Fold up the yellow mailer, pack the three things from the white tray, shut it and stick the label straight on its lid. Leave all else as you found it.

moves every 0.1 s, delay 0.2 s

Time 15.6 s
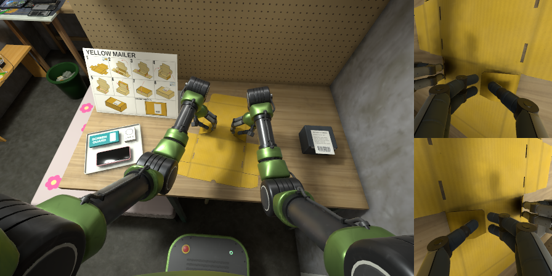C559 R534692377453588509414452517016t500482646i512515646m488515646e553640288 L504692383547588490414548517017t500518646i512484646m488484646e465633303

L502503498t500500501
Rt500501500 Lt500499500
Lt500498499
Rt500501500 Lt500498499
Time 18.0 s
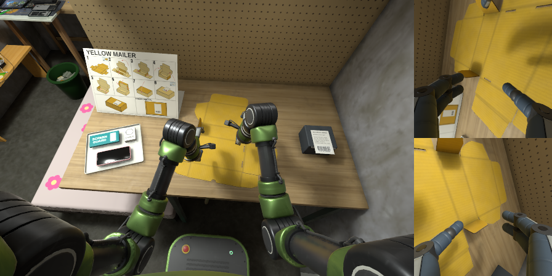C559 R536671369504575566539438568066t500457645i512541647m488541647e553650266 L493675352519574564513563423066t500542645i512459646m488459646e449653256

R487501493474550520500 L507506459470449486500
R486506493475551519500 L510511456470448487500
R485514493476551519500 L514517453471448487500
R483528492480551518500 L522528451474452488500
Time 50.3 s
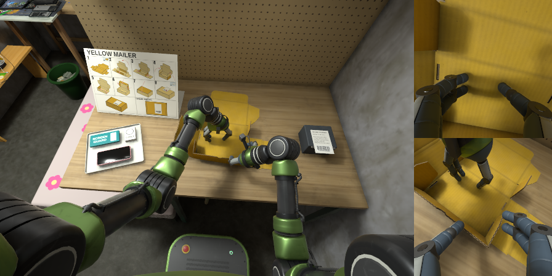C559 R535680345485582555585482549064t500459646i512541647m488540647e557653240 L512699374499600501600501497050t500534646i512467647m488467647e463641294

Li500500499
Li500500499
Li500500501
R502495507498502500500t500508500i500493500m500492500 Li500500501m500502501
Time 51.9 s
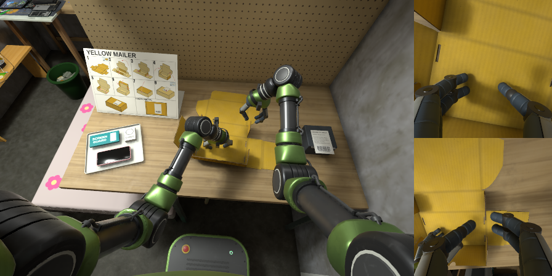C559 R549675383495600494599504487027t500478645i512522646m488522646e561635298 L512699363502598522600498496049t500534646i512467647m488471644e457649273

R501514505 Lm500494505
Lm500493505
Lm500493506
Lm500492506
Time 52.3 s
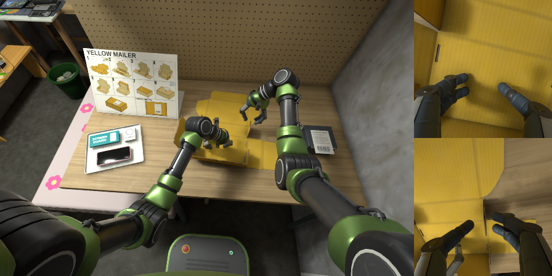C559 R550682388493599492598505482029t500476645i512523647m488523646e563630303 L512699363502598522600499496049t500534645i512467647m488470643e457649274

Lm500491507
Lm500490507
Lm500489507
Lm500488506
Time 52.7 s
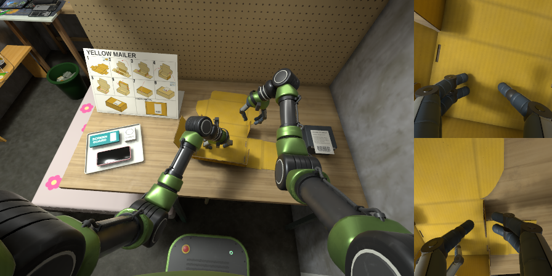C559 R550682388493599492598505483029t500476645i512523647m488523646e563630303 L512699363501598522600500496049t500534645i512467647m488471645e458649274

R500500499 L498518495m500487506
Lm500486506
Lm500486506
Lm500485506
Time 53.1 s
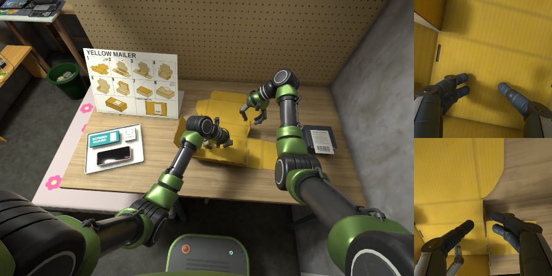C559 R550682388493599492598505483029t500476645i512523647m488523646e563631303 L512699363501598521600500496049t500534645i512467647m488470645e458649274

Lm500484505
hold
R499502501t500503500i500497500m500497500 Lm500483505
R499510500t500505500i500495500m500496500 Lm500482505
R499520500i500495500m500496500 Lm500482504
R499524500t500505500i500495500m500496500 Lm500481504
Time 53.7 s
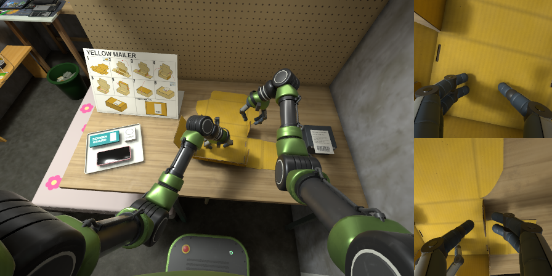C559 R550682388493599492598505483029t500476645i512522647m488523646e562631303 L512699364501598521600500497049t500534645i512467647m488470646e458649275

R500522500t500505500i500495500m500496500
R500514500t500505500i500495500m500496500 Lm500480504
Rt500505500i500495500m500496500
R499502500t500505500i500495500m500496500 Lm500480504
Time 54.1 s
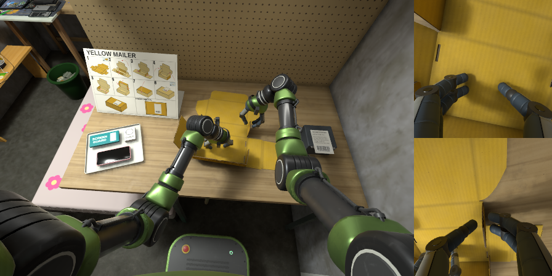C559 R550690388493599492598505483016t500483645i512515647m488517646e562631303 L512699364501598521600500497050t500534645i512467647m488469646e458649275

Rt500505500i500495500m500496500
Rt500505500i500495500m500496500 Lm500479504
Rt500505500i500495500m500495500
R498496495505500499500t500505500i500495500
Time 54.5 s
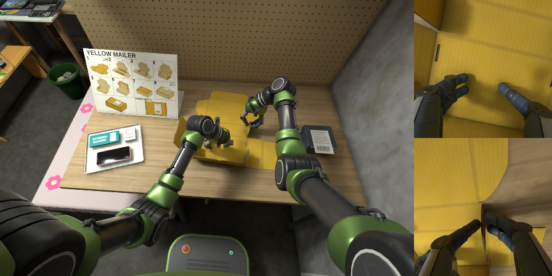C559 R550691387493599492598505483005t500489645i512510647m488513646e562631303 L512699364501598521600500497050t500534645i512467647m488469646e458649275

R497492488511500498500t500499500i500499499m500495500 Lm500478503
R495490481516500497500m500495500
R495490476518500497500t500510495i500491496m500494497 Lm500478503
R494492475518500496500t500521489i500484493m500488494
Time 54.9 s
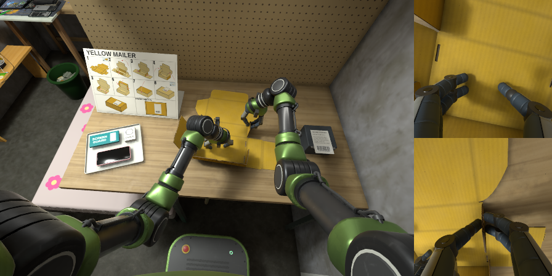C559 R549689385494600500598505483001t500490646i512509647m488509647e561637294 L512699363501598521600500497050t500534645i512467647m488468646e458649274

R494494475517501497500t500529483i500478489m500482490 Lm500478504
R493497479514505499500i500478489m500481490
R492498485510510501500
R491499490507514503500t500525485
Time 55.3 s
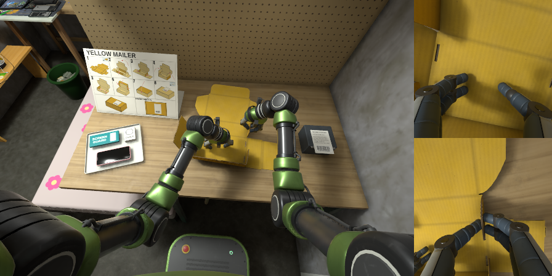C559 R548687379498598520599505484000t500493645i512507646m488507646e559645280 L512699363501598521600500497050t500534645i512467647m488468646e458649274

R489500492506516504500
R489501493506519505500 L496518497500500496500
R488502494506522507500 Lm500481504
R487503495505524508500t500526484i500481490m500478488
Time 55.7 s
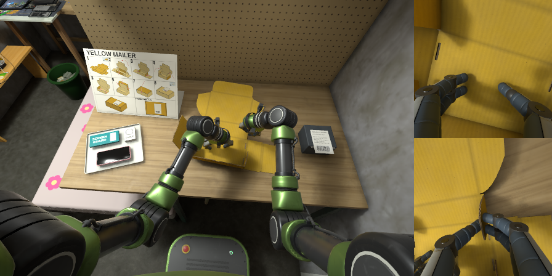C559 R546687375500595531595509470000t500493645i512506646m488508647e558650268 L512699363500598521600501497051t500534645i512467647m488466646e457649275

R486504495505524509500 Lm500482504
R487505496505522508500i500483492m500475487
R488506496505519508500 Lm500483504
R488507496505518508500i500484492m500473487 Lm500484505
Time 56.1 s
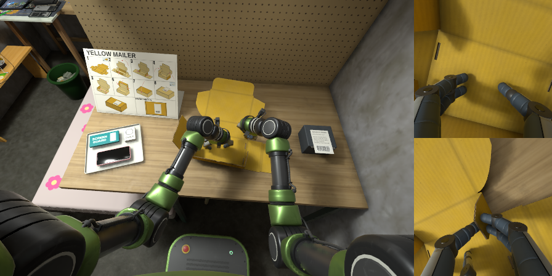C559 R543687374503593537583519447000t500492646i512504645m488513647e556652259 L512699363500598521600500497051t500534645i512467647m488465646e457649275

R488508496505517509500i500486493 Lm500485505
R489509494506514508500
R490511492506511507500t500529482i500482490m500471487 Lm500486504
R491510493 Lm500486504
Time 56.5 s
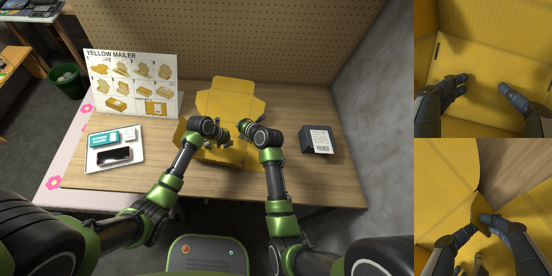C559 R541688373506590543568528432003t500490647i512503645m488517648e555653251 L512699363500598521600500497051t500534645i512467647m488465646e457649275

hold
hold
R494507499499501505500
Lm500487505
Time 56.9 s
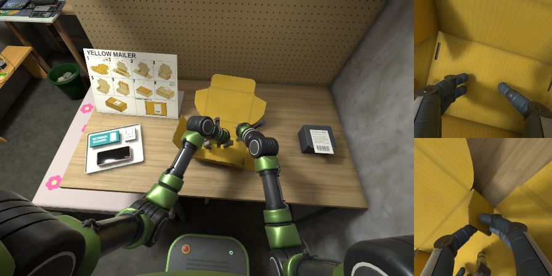C559 R540689371508587548562533429003t500490647i512503645m488517649e556653247 L512699364500598521600500497051t500534645i512467647m488465646e457649275

Ri500483492
R494507499497498504500
R495506498492493502500 Lm500487504
R495505497489489500500
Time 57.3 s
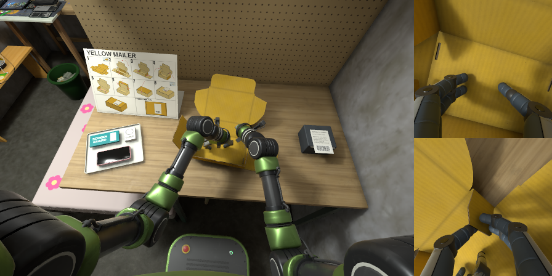C559 R540689371507587548562534429003t500490647i512503645m488517649e556653247 L512699364500598521600500497051t500534645i512467647m488466647e457649275

R496504497486487499500
R496505496489488499500m500475488 Lm500487504
R495507493495492499500
R494510491501498501500i500482491m500480491
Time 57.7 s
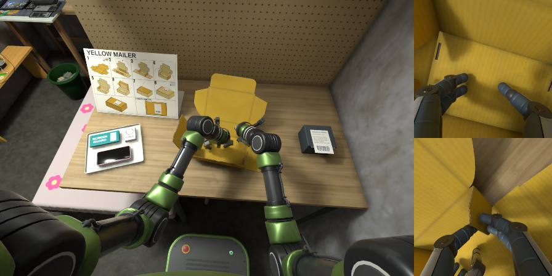C559 R540689369506591540570525433001t500490646i512503645m488513648e556653250 L512699363500598521600500497051t500534645i512467647m488466647e457649275

R492511493504506504500
R490511497505512506500i500481490m500483492
R489512499505515507500
R490513499505514507500
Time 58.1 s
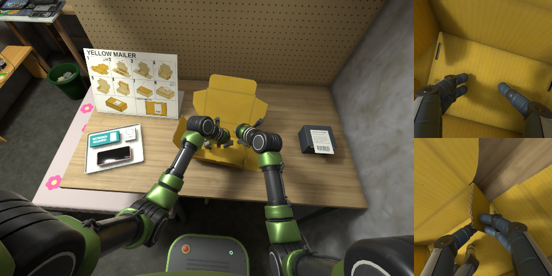C559 R539690367506591540571525434000t500490646i512503645m488509647e556653247 L512699364500598521600500497051t500534645i512467647m488466647e457649275

R491515497505511506500i500482492
R493514497504507505500 Lm500488503
hold
hold
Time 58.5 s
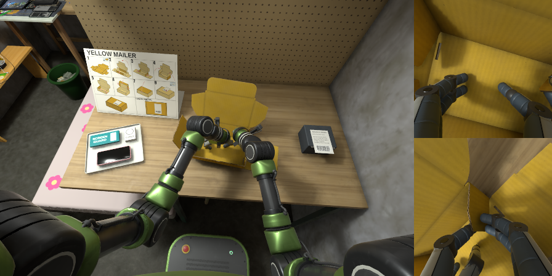C559 R537693366508589546559533426000t500490646i512504645m488510647e557653243 L512699364501598521600500497051t500534645i512467647m488466647e458649275

R497507502i500480490m500484492
hold
hold
Ri500481491m500485493
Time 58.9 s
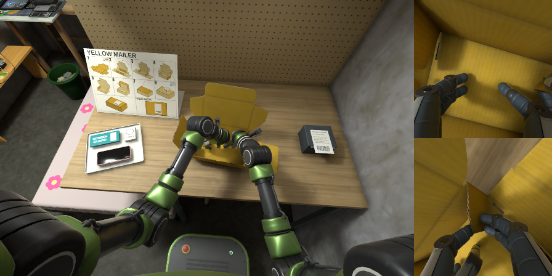C559 R536694366508588547557534426000t500490646i512504645m488509647e557653242 L512699364501598521600500497051t500534645i512467647m488467646e458649275

hold
R497506500 Lm500488505
R496507499 L496515497499501497500
R496509499i500479489 L495508494499504497500
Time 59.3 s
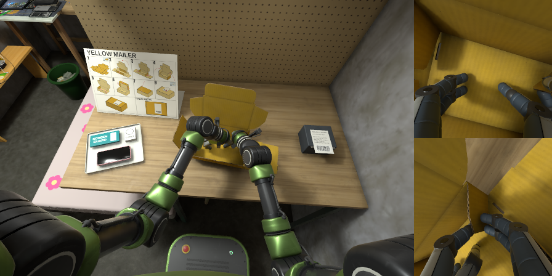C559 R536694366508588547557535426000t500490646i512504645m488508646e557653242 L512699364501598521600500497051t500534645i512467647m488466646e458649275

R496510499 L492500493499505497500
R497511499t500529482i500480490m500487494 L486492495
R497511499 L482482497m500486502
L484469498
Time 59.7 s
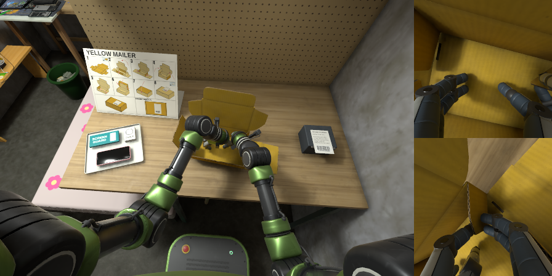C559 R536695364508588547557535426000t500490646i512504645m488507646e557653240 L510697361502598520600499492053t500534645i512467647m488463650e456650273

L486456496500500497500m500507497
Ri500479489m500488495 L484443493499499497500m500511497
L477434491498497495500m500510497
L467432490497496493500m500505498
